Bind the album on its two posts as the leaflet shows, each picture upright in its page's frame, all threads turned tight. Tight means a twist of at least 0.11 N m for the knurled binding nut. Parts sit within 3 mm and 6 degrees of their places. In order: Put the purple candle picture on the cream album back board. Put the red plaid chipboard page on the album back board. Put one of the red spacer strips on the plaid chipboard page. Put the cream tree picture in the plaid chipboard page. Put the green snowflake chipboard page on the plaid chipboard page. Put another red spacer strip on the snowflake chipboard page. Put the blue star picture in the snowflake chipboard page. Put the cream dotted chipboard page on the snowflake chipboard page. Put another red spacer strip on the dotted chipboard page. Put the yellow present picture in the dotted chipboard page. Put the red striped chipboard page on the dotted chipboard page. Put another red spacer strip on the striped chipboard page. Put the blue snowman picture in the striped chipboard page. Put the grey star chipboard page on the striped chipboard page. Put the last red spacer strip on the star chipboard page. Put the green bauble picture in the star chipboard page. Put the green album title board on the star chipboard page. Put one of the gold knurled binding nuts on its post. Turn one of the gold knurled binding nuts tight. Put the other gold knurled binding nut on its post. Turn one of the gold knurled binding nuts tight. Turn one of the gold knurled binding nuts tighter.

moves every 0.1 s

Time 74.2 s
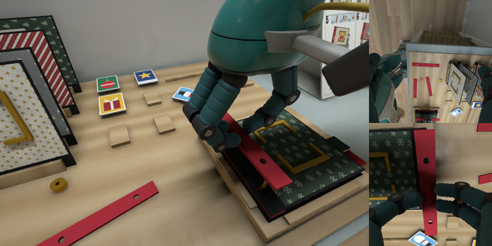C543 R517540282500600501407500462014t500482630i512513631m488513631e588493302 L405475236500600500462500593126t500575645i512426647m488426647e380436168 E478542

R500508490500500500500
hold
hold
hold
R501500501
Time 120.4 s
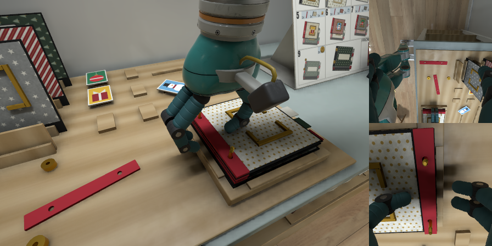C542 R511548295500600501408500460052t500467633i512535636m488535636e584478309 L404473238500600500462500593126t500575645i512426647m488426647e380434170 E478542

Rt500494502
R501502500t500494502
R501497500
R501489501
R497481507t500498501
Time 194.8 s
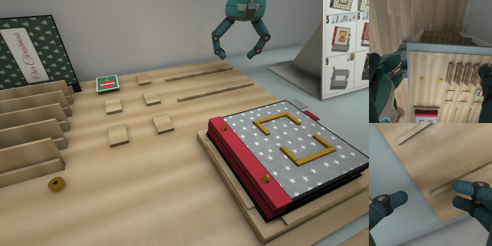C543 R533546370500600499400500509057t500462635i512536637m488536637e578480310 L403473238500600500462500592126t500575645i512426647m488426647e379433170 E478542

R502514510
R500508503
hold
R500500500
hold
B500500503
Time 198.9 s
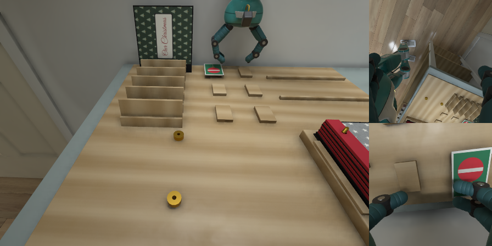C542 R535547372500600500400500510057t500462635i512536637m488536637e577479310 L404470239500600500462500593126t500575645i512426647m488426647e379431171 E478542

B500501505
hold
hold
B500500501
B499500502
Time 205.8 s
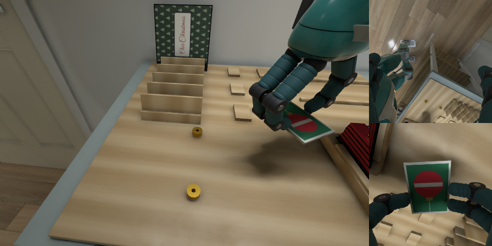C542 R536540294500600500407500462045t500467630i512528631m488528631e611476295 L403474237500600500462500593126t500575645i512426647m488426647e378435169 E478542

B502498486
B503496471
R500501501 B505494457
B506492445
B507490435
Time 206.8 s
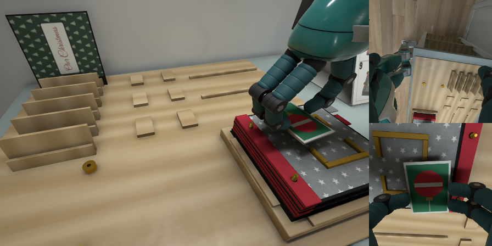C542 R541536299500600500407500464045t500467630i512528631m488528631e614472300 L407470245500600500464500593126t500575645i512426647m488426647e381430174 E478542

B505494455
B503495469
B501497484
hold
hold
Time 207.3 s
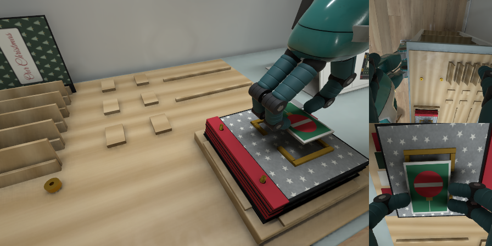C543 R536539296500600500408500461045t500467630i512528631m488528631e610475297 L403472237500600500462500592126t500575645i512426647m488426647e378433170 E478542

hold
hold
hold
hold
hold
R500501500
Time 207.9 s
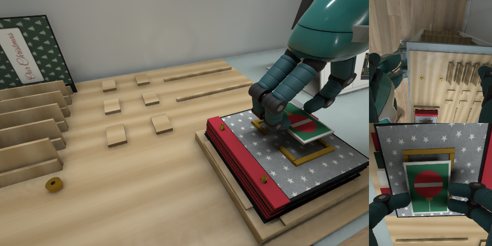C542 R536539296500600500408500462045t500467630i512528631m488528631e610475297 L403473238500600500462500592126t500575645i512426647m488426647e378433170 E478542

R500505499
R500510497m500497500
R500511498500501500500
R500509499
R500508500
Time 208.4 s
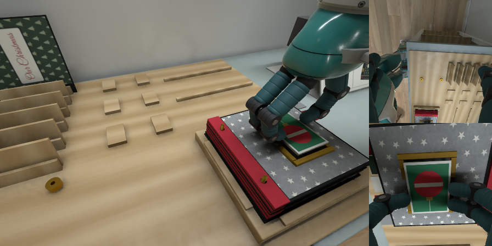C542 R536543295500600500407500462045t500467630i512529631m488528631e610477296 L403473238500600500462500592126t500575645i512426647m488426647e378433170 E478542

R500507500
hold
hold
Rt500504499i500498500m500498500
R500499500500500500500t500501500i500499500m500499500
R500492500t500499501i500501500m500501500
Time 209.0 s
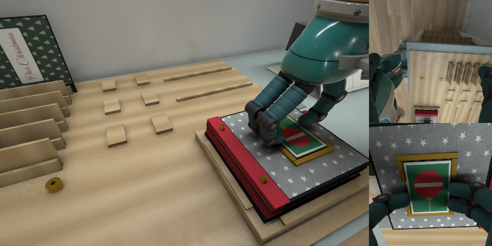C542 R536544295500600500407500462045t500467630i512529631m488529631e610478296 L403473238500600500462500592126t500575645i512426647m488426647e378433170 E478542

R500484500t500498504i500502500m500502500
R500482500t500497505i500504501m500504500
R500484500t500497504i500507505m500507505
R500491500t500499501
R500497500t500500499
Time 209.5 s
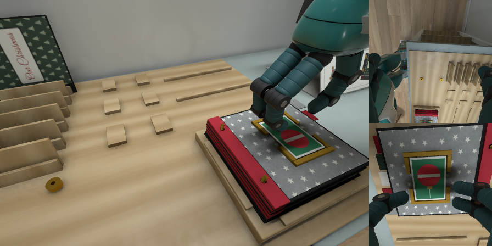C542 R536537295500600500407500462055t500464635i512536635m488536636e611474297 L403473238500600500462500592126t500575645i512426647m488426647e379433170 E478542

hold
hold
hold
Rt500494505i500505504m500505504
Rt500484510i500517509m500517509
Rt500471511i500528510m500528510
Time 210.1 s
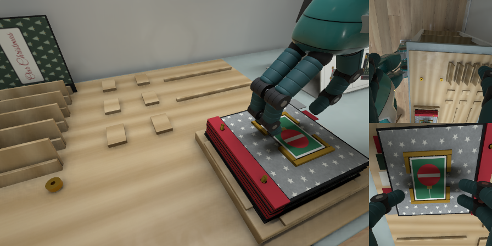C542 R536537295500600500407500462078t500453642i512548643m488548643e610474297 L403473238500600500462500592126t500575645i512426647m488426647e378433170 E478542

Rt500473507i500525507m500525507
Rt500478502i500520502m500520502
Rt500488499
Rm500505499
hold
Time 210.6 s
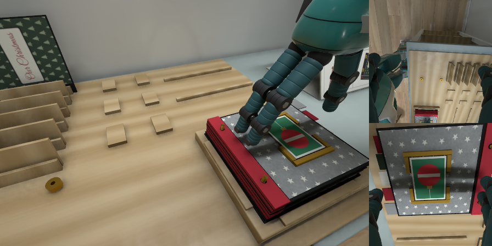C542 R536537295500600500407500462126t500425646i512574647m488574647e610474297 L403473238500600500462500592126t500575645i512426647m488426647e378433170 E478542

R500498500t500504500i500496500m500496500
R500490501501499500500t500513500i500488500m500488500
R498481502502497501500i500489500m500488500
R493470506503493503500t500510499i500490499m500490499
R486463511504490504500t500507500i500490500m500490500
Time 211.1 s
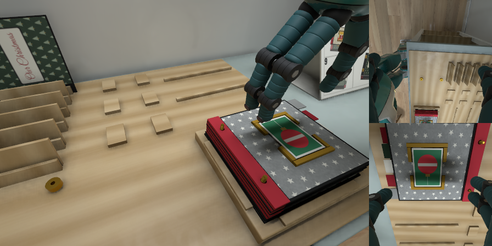C542 R534527297497600504410499456103t500439645i512559647m488559647e610470297 L403472238500600500462500592126t500575645i512426647m488426647e378433170 E478542

R476467518505487506500t500505500i500489500m500489500
R468476524505484508500t500505500i500488500m500488500
R463485529506483509500t500506500i500489500m500489500
R460491531506483509500t500507500i500489500m500489500
R459494531506483510500t500508500i500488500m500488500
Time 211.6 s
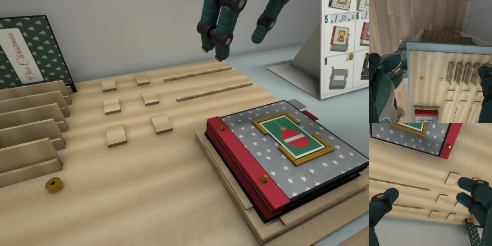C542 R514516311480597510429492430077t500449646i512543647m488542647e602469303 L403473238500600500462500592126t500575645i512426647m488426647e378433170 E478542

R460494531506483510500t500509500i500488500m500488500
R461494531507483510500t500509500i500488500m500488500
R460494531507484510500t500509500i500488500m500488500
R460494531506484510500t500509500i500488500m500488500
R460494531506483510500t500512500i500487500m500487500
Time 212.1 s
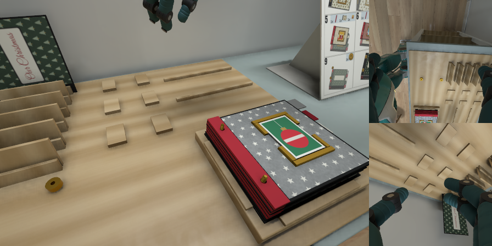C542 R492513328459591510456490411045t500462646i512524647m488524647e589474308 L403472238500600500462500592126t500575645i512426647m488426647e378433170 E478542

R460494532506483510500t500512500i500489500m500489500
R460495532506483510500t500512500i500494500m500494500
R459495531507484510500t500513500i500496500m500496500
R458496530507484510500t500507500
R458497529506484509500t500503499i500496499m500496499
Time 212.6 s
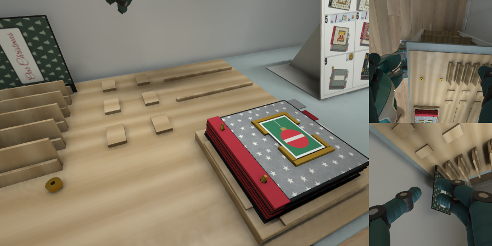C542 R469510345441581503488495401019t500479646i512515647m488515647e572479312 L403472238500600500462500592126t500575645i512426647m488426647e378433170 E478542

R458500527505484509500t500504500i500499500m500500499
R459503521505486508500t500503499i500498499m500499499
R463505515504489507500t500506499i500497499m500497499
R472506508503493505500t500501500i500500499m500500501
R482507502502496503500t500503499i500499499m500498499
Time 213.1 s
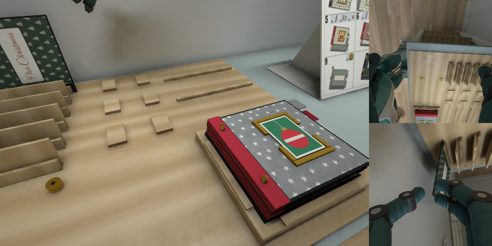C542 R449512353432573494509501400012t500484645i512513646m488513646e549480311 L403473238500600500462500592126t500575645i512426647m488426647e379433170 E478542

R491504500t500500501i500502501m500502501
Ri500502501
hold
hold
R500501500m500501500 B500500501
B502500510
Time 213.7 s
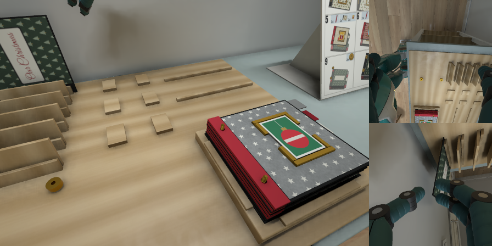C542 R448512353431572494510502401014t500484646i512514646m488515647e547481310 L403473237500600500461500592126t500575645i512426647m488426647e379433170 E478542

B504500523
B505500530
B504500523
hold
hold
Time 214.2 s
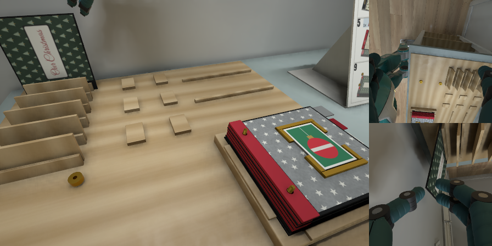C543 R450512353431572494510502401014t500484646i512514646m488515647e548480311 L405472238500600500462500592126t500575645i512426647m488426647e380433170 E478542

hold
hold
hold
R494504500
R489508499499500500500
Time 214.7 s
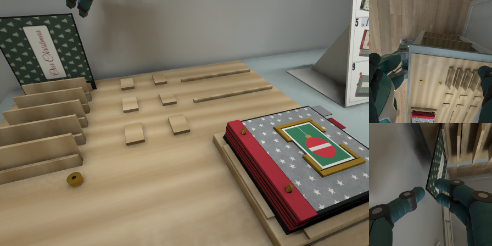C542 R446513353431572495509501400014t500484646i512514646m488515647e545480310 L402472239500600500462500593126t500575645i512426647m488426647e377432171 E478542

R485511499
R484512499499500500500
R486511499
R489510499
R492509499
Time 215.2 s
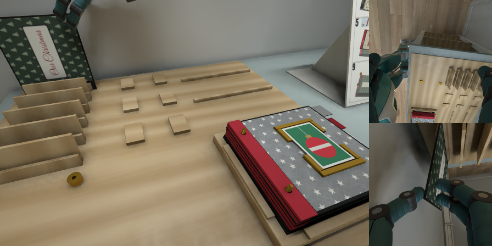C542 R439518353431572493509500400014t500484646i512514646m488515647e536481308 L402472239500600500462500593126t500575645i512426647m488426647e377432171 E478542

R493508499
R496505500
hold
hold
R500500500
Rt500505500i500496500m500495500
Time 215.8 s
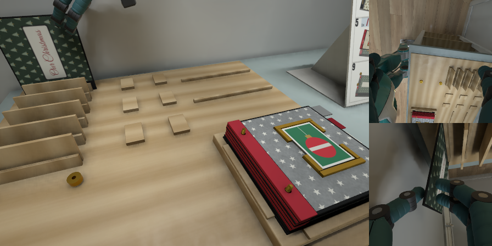C542 R438520353431572494509500400014t500484646i512514646m488515647e534481307 L402472239500600500462500593126t500575645i512426647m488426647e377432171 E478542

Rt500506500i500495500
Rt500506500i500495500m500494500
Rt500506500i500495500m500494500
Rt500506500i500495500m500494500
Rt500501500i500495500m500499500
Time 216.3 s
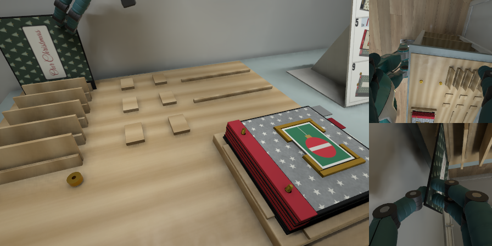C542 R438520353431572494509500400001t500491647i512508647m488508648e534481307 L402472239500600500462500593126t500575645i512426647m488426647e377432171 E478542

Rt500506497i500497498m500495497
Rt500514492i500491495m500489494
Rt500521488i500486492m500484492
Rt500521488i500485492m500484492
R501498501
R503491503i500486493
R508484506
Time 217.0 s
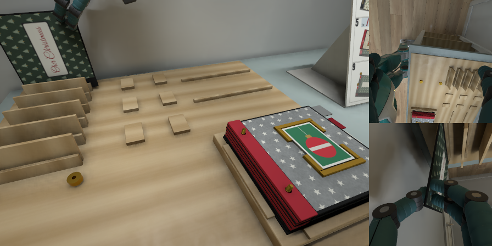C542 R439518353431572494509500400000t500492645i512507646m488507646e534480307 L402472239500600500462500593126t500575645i512426647m488426647e377432171 E478542

R523483506
R539488506
R550494505
R554496504e554507506
R554494504e551503503
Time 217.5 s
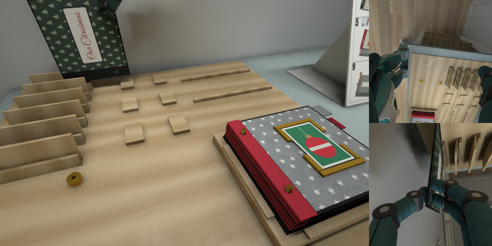C542 R462513356431572494509501400000t500493645i512507646m488507646e555482311 L402472239500600500462500593126t500575645i512426647m488426647e377432171 E478542

R553490505499500500500e546500500
R551483505498501502500e543497497
R550479502496503503500
R548477493493505506500
R546481483489507509500
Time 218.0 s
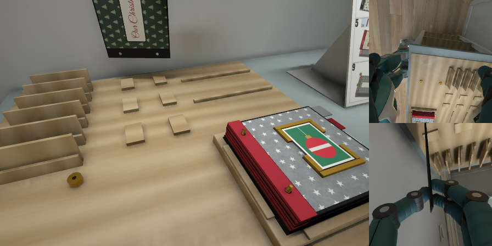C542 R489503355426567493503493400000t500494644i512507646m488507646e581482308 L402472239500600500462500593126t500575645i512426647m488426647e377432171 E478542

R540487471486510512500
R534492460484512514500e560516468
R530498453482513516500e559517460
R528502452482513516500e556516454
R528504453482513516500e551515449
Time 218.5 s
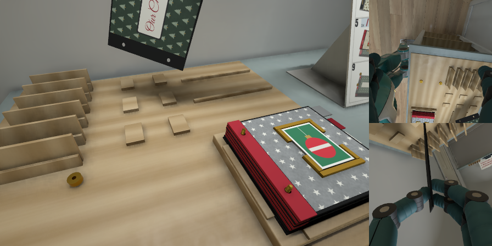C542 R507500333410543496485462409000t500494644i512507646m488507646e612490290 L402472239500600500462500593126t500575645i512426647m488426647e377432171 E478542

R529506455483512516500e547510446
R530506458484512515500e541507443
R530509459484511514500e533513439
R531511460484511514500e526520433
R533514461483512514500e519524425
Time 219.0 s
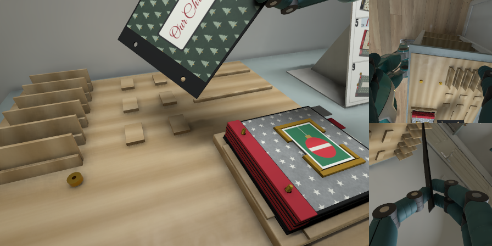C542 R523504310402518509481432429000t500494644i512507646m488507646e633496257 L402472239500600500462500593126t500575645i512426647m488426647e377432171 E478542

R536515461483512514500e511524418
R538515461484512515500t500518491i500485493m500483492e502522412
R539518463484512514500e493517411
R539519464485511514500e485511416
R539521465485511514500e476508419
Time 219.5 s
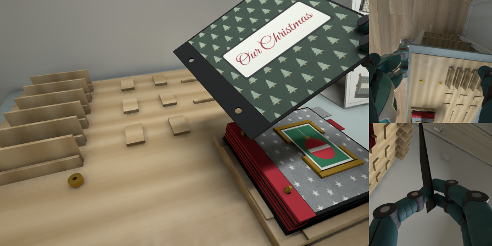C542 R543515289405498530489411457000t500494644i512508646m488507647e632508208 L401475237500600500463500593126t500575645i512426647m488426647e376435169 E478542

R539525467484511513500e465510424
R533527471486510512500e455516436
R526531475488508511500i500484492e458514452
R517530483491506509500
R509524492494503506500
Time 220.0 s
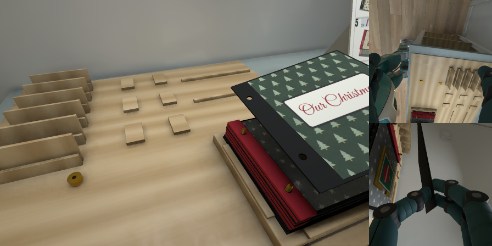C542 R559526279412488547502402478000t500494644i512508646m488507647e614510180 L402472239500600500462500593126t500575645i512426647m488426647e377432171 E478542

R503516497497501503500
R500507499
R499502499499500500500
R499500500
hold
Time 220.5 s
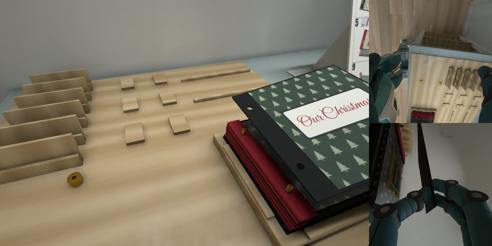C542 R560529278413488547503402480000t500494644i512508646m488507647e612511180 L402472239500600500462500593126t500575645i512426647m488426647e377432171 E478542

R500502501500499499500
R501505501499499497500
R501507501498499496500
R501508501498499496500
R501506500499499497500
